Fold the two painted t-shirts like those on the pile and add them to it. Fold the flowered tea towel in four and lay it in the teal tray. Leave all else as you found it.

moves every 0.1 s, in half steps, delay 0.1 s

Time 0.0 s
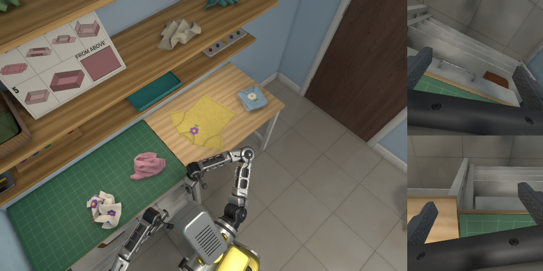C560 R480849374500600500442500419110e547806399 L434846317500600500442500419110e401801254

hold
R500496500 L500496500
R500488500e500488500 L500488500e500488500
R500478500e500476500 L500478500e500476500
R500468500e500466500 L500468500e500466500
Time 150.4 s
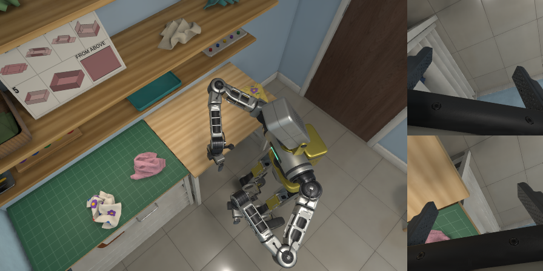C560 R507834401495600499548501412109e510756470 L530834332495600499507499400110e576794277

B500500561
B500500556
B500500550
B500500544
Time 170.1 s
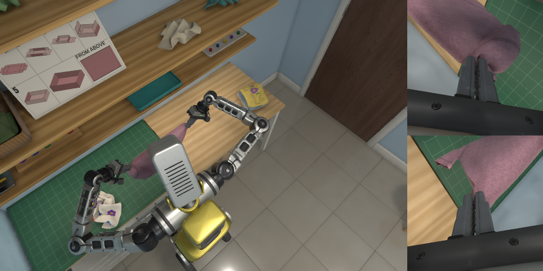C560 R469799439441573466436432464004e563777424 L399799379542573553455568443003e360796290

hold
hold
hold
hold
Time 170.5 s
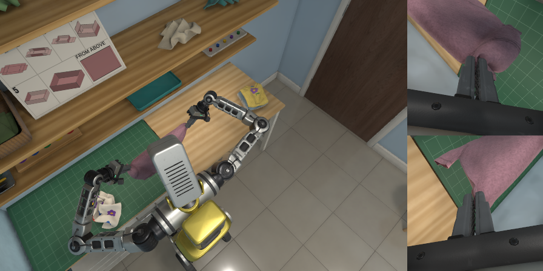C560 R469799439441573466436432464004e563777424 L399799379542573553454568443003e360796290

hold
hold
hold
hold
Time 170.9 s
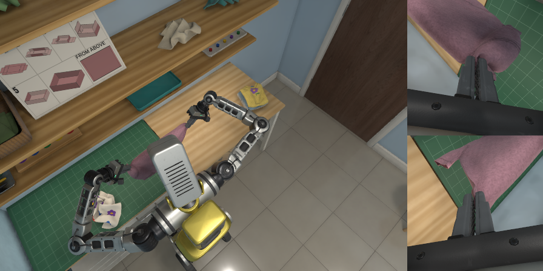C560 R469799439441573466436432464004e563777424 L399799379542573553454568443003e360796290

hold
L500500500
hold
hold
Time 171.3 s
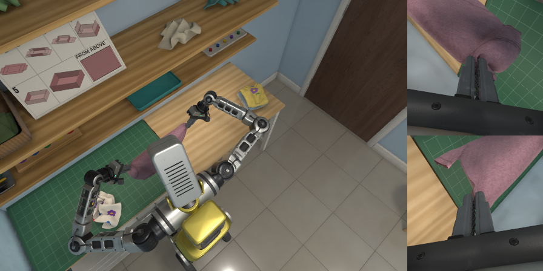C560 R469799439441573466436432464004e563777424 L399799379542573553454568443003e360796290

hold
hold
hold
hold
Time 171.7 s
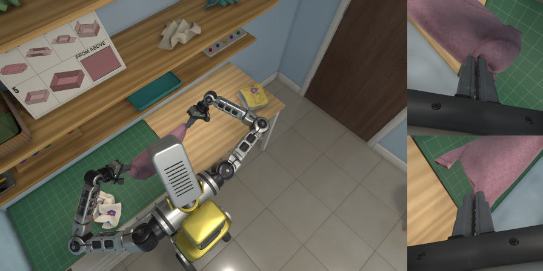C560 R469799439441573466436432464004e563777424 L399799379542573553454568443003e360796290

hold
hold
hold
hold
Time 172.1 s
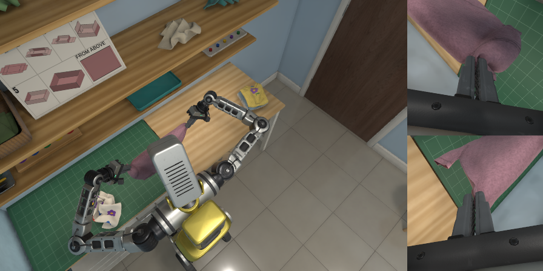C560 R469799439441573466436432464004e563777424 L399799379542573553454568443003e360796290

hold
R490516513504500501500 L490518513499500504500
R480534525510498500500 L480534523500500510500
R475542530512498498500 L475542528500502512500
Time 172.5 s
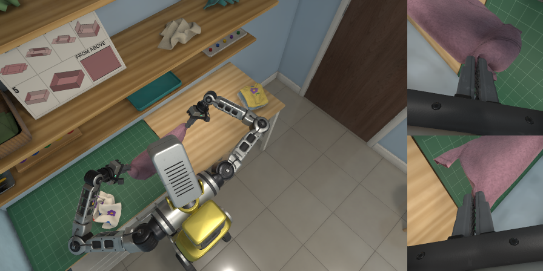C560 R468800440441574467436432464004e563777424 L398800380541574553454567443003e360797291

R477540529512500498500e482488511 L475540528500502510500
R477540529512500500500 L475540528500500510500
R477538529512500500500 L475540528502500512500
R477540529511500498500 L477538529502500512500
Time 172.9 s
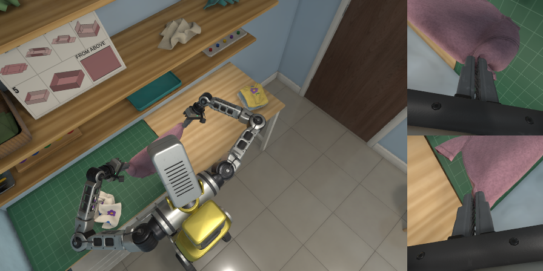C560 R463809446442577473436436457004e559774427 L392809386536577553448563443003e360800294

R477540529511500498500 L475540526500500512500
R479542527511500498500 L478542525500500510500
R480544523511500498500 L480544523498500510500
R480544521511502498500 L480544521498498510500
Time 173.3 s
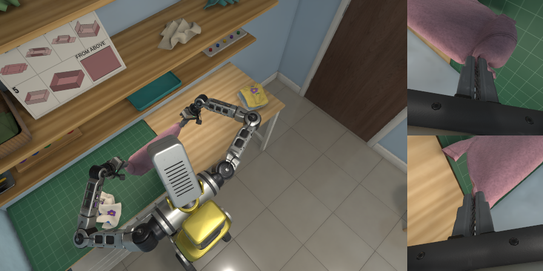C560 R458818452443580479435441452004e553774431 L388818392529579553442559444003e361802297

R482544521511502498500 L482544521498498510500
R482546521509500497500 L480544521498500510500
R482546523509500497500 L480546521498500510500
R482544523509502497500e474496512 L482546521498500510500
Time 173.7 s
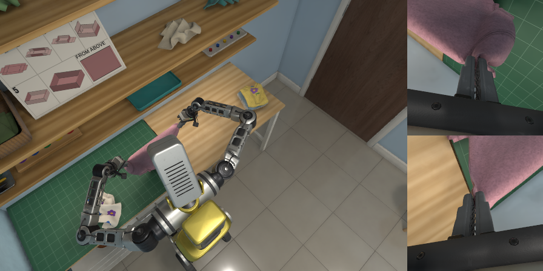C560 R454828457445582485434446448004e548774433 L383828397523582552438554443003e362805300

R485544518509502495500 L485546516498500510500
R502544498507500493500 L500544498495500507500
R520546477506498491500 L518544477491500507500
R529544468504498490500 L527544468491502507500
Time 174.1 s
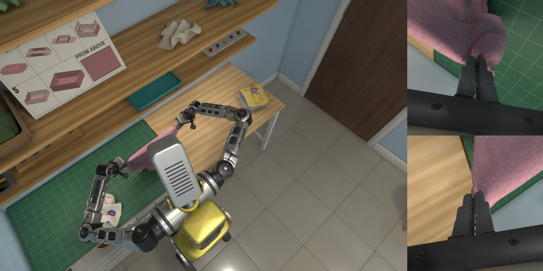C560 R451838459448585490432452445004e544774436 L381838400518585550435548442003e363808302

R529544468504498488500 L528546466491502505500
R527546468504496488500 L528546466489502504500
R527546468504496488500 L528544466489504504500
R529546468504498490500 L527544468489504504500
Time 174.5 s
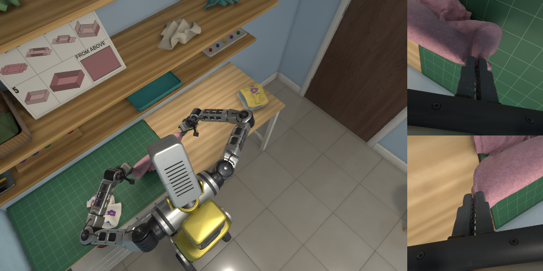C560 R457848452455589492430459442004e547776434 L387848392515589543432541439003e364810299

R528544466502498490500 L527546468489502504500
R530544464502496490500 L530546464489504504500
R532546463500496490500 L533546461489504502500
R535546461500496490500e515522494 L533546459492504501500
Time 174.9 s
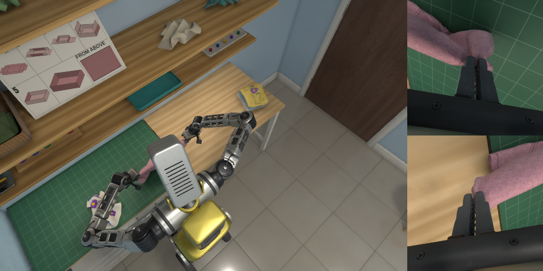C560 R463857446461592492428464440004e549778434 L393857386513592537430535438003e365813297

R533546461500496490500e513524494 L533544461492504501500e504512488
R533546461500496490500 L533544461490506500500e508514487
R533544461499494492500 L532544463490506500500
R535546461499494492500e507520493 L535548461490504500500
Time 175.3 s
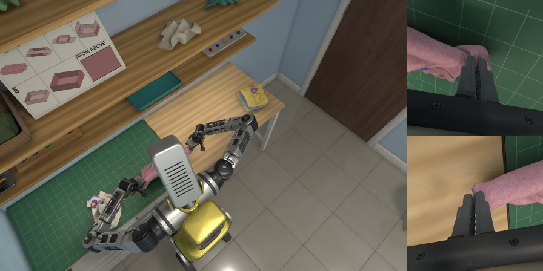C560 R470867437468594491428470438004e551782432 L400866378514594530427530438003e367816293

R532542465499496492500e507520495 L532542463492504501500
R520526477499498494500e507510497 L520524477
hold
hold
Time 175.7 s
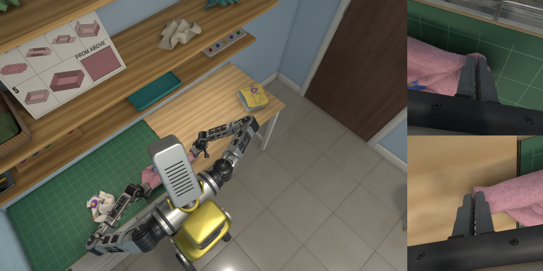C560 R477876429474596489428474436004e552785432 L407876369514596524425526439003e369820291

L500500500
hold
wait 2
L500498500500500500516
L500498500500500500535
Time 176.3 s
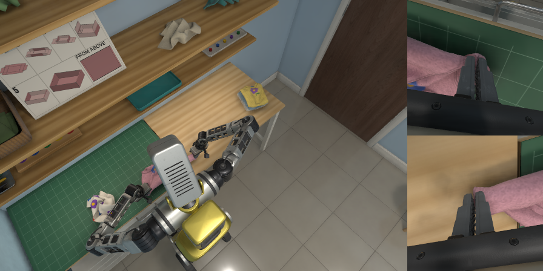C560 R477876429475596489428474436004e552785432 L407876369514596523425526439003e369820291

L498496500
L500492500498500502505
L502470502495500503500
L503446505495500507506
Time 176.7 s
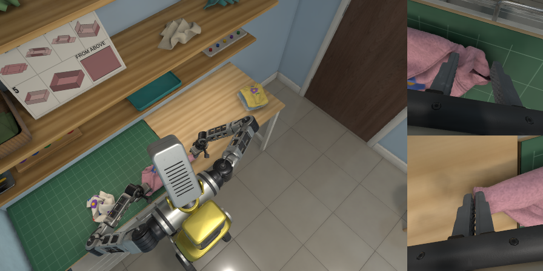C560 R477876429475596489428474436004e552785432 L407875369514596523425525439043e368819291

L503436505494498509500
L507438507492496509500
L516452529491488505500
L522466554491478503500
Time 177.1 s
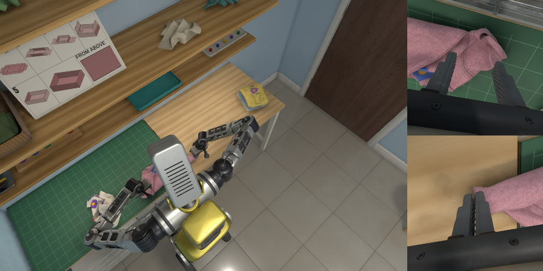C560 R477876429475596489428474436004e552785432 L407864370509598519425519437049e367816298

L526472565491472503500
L526472565491472503503
L526474563493472503500
L526474565493472503500
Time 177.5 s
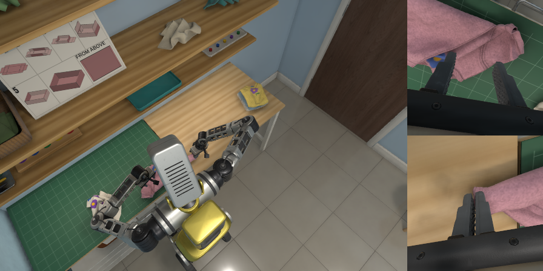C560 R477876429475596489428474436004e552785432 L413856383503599513438512423052e371816318

L528472565493472503500e533470582
L526472565493472503500e532458578
L526472563491474503500e533448574
L525474559493476503503e536456565
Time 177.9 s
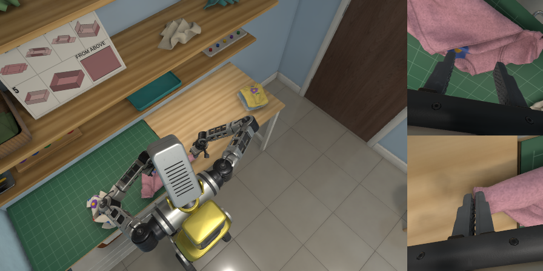C560 R477876429475596489428474436004e552785432 L419850397498600508455506411052e378810336

L516484537498484502500e526476539
hold
hold
L498500500
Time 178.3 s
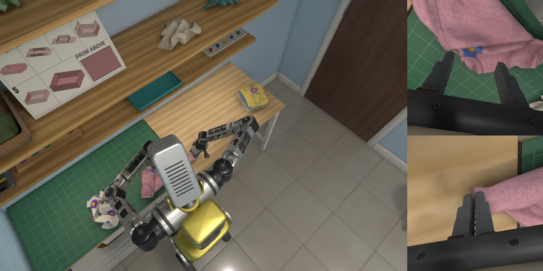C560 R477876429475596489428474436004e552785432 L422846405496600504467502406055e384804345

L500500500500500500500
hold
hold
L500516514498486500500
L499530528496474497500
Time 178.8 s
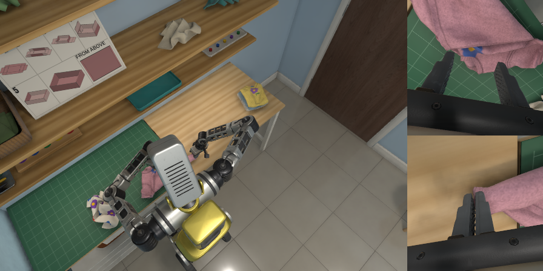C560 R477876429475596489428474436004e552785432 L422846405496600504467502406055e384804345

L498536534494468497500
L498536534494468497500
L498538534496468497500
L498538534496468499497
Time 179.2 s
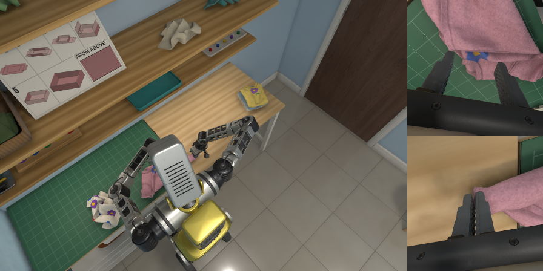C560 R477876429475596489428474436004e552785432 L422852411498600500485499401055e390806349

L498536534496468499500
L500536535496468497500
L501536533496468497500
L499534530496470499500
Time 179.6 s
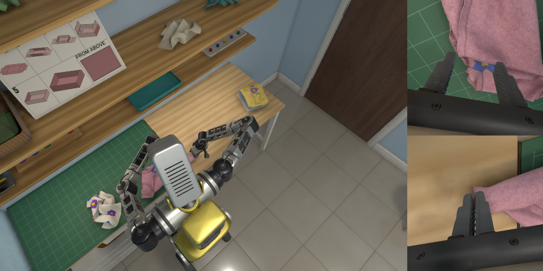C560 R477876429475596489428474436004e552785432 L422862419500600495513495401052e398807354

L499520520498482500500
L501506508500494500500
hold
hold
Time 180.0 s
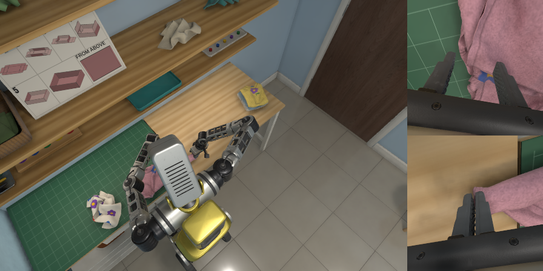C560 R477876429475596489428474436004e552785432 L422866424502600493527493404052e405807357

hold
L496510499
L494520501
L494526501498500500500
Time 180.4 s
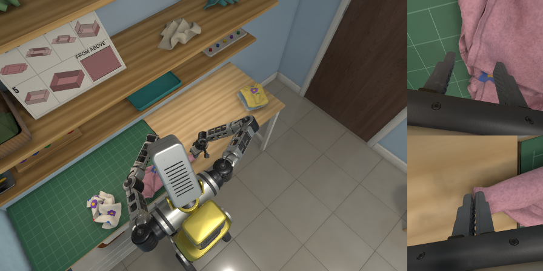C560 R477876429475596489428474436004e552785432 L421868424502600493527493404052e405807357

L493524503
L493524503
L493524503
L493526503498500500500
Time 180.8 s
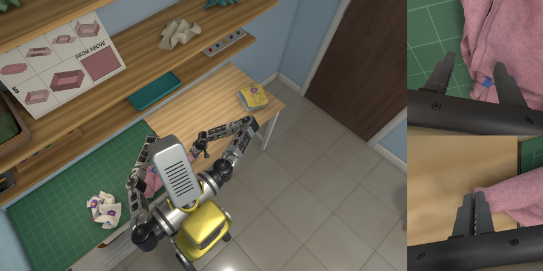C560 R477876429475596489428474436004e552785432 L420872424502600492527492404052e407808358

L495524503
L498514502
hold
hold
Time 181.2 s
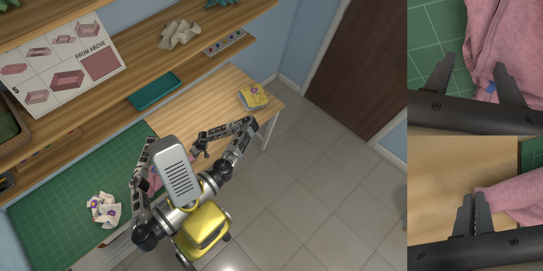C560 R477876429475596489428474436004e552785432 L419877425502600491527491404052e411808359

L499500504500500500491
L499500506500500500483
L499500506
L497500506500500500491
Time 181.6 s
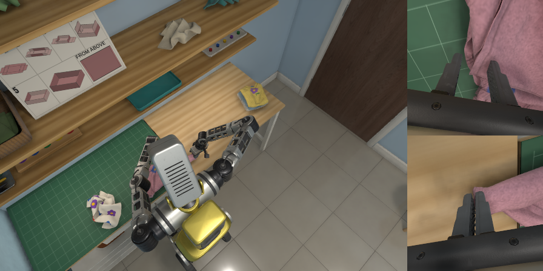C560 R477876429475596489428474436004e552785432 L419877425502600491526491404035e412808360

L499500508
L501500506500500500491
L501502504
L497502506500500500492e511482506
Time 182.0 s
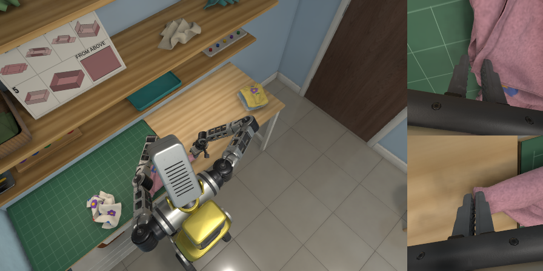C560 R477876429475596489428474436004e552785432 L418877427502600491527491404017e415806361

L497500506e505482505
Le500490502
hold
hold
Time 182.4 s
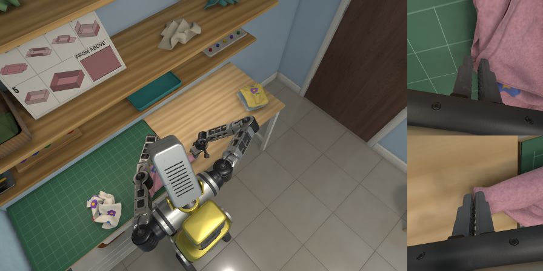C560 R477876429475596489428474436004e553786432 L418877427502600491527491404009e417804363

hold
L500488498506500501507
L501476494510500502513e423502473
L500470490512500502500
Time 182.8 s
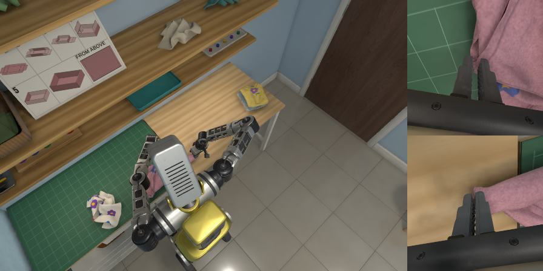C560 R477876429475596489428474436004e553786432 L418876427501600494526494404021e413804362

L504472490510500502500
L507482485506500501500
L511492480502498500505
L514498476
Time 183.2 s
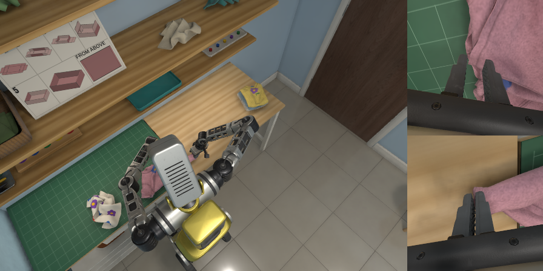C560 R477876429475596489428474436004e552785432 L419871424500600501527500404027e400803356

L514502476500500500500
L509510483
L503518492
L500522498
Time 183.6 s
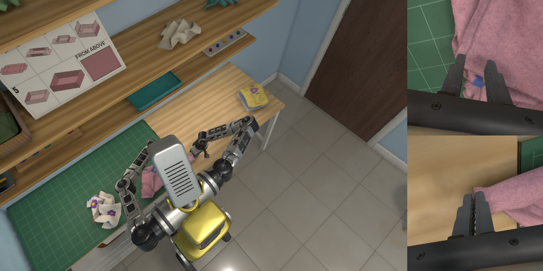C560 R477876429475596489428474436004e552785432 L422872420500600501527501404027e396804354

L500522500
L500522502
L500522500
L500522500
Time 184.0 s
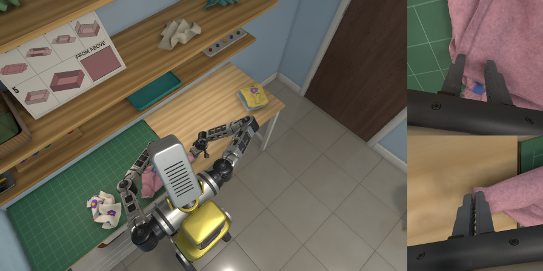C560 R477876429475596489428474436004e552785432 L421877420500600500527500404027e397806354

L502522500
L502522500
L500522500
L498514500
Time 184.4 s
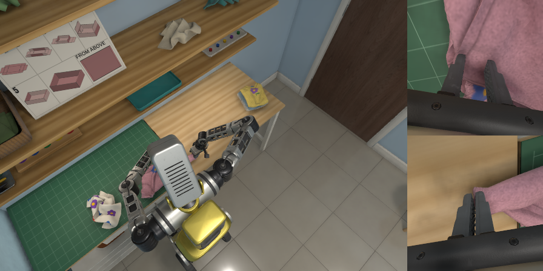C560 R477876429475596489428474436004e552785432 L422882420500600501527500404027e399809354

L498506500
hold
hold
hold
L500502502500500500490
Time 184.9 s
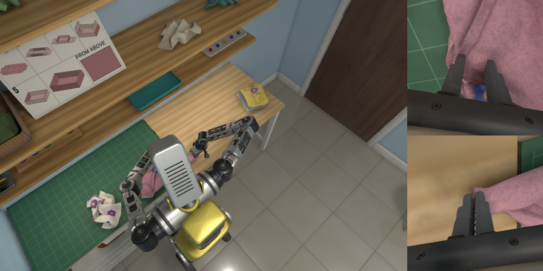C560 R477876429475596489428474436004e552785432 L422883420500600501527501404027e399809354

L499502504500500500490
L499502504500500500493
L499502504500500500491
hold
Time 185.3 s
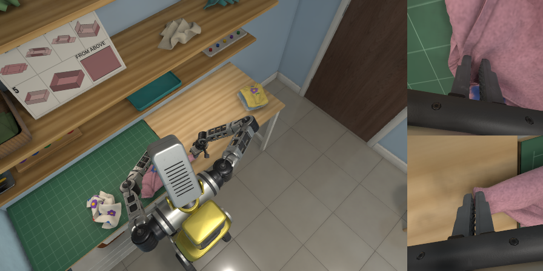C560 R477876429475596489428474436004e552785432 L421883421500600501527501404008e400809354

L499502504498500500495
hold
L499502504500500500500
hold
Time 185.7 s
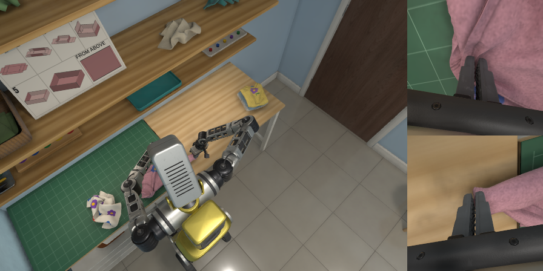C560 R477876429475596489428474436004e552785432 L421883422500600500527500404004e401809355

hold
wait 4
L500480500502500498500
L500460498504500499500
L499450496504500499500
